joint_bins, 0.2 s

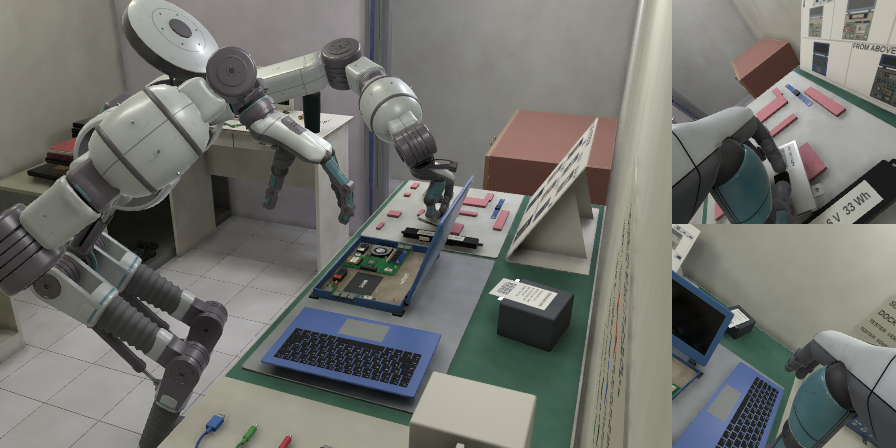R joints 137 92 -64 118 -97 94 -143, 560 -536 311, 1 0 -100, 97 -25 1, 119, tips 21 -14 152, 30 130 154, 6 130 155. L joints 143 15 -112 88 80 -99 134, 820 25 53, 0 0 -100, -42 -91 0, 4, tips 24 -40 133, 27 -74 136, 9 -55 81. Torso joints 281. Base. Camera 717 -1581 754, -9 91 -41, 100 10 -1

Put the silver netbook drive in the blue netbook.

128 128 128 128 128 129 128 255 128 128 128 128 128 128 128 128 128 135 131 128 153 112 152 94 0 128 128 128 128 128 128 128 127 127 127 128 128 128
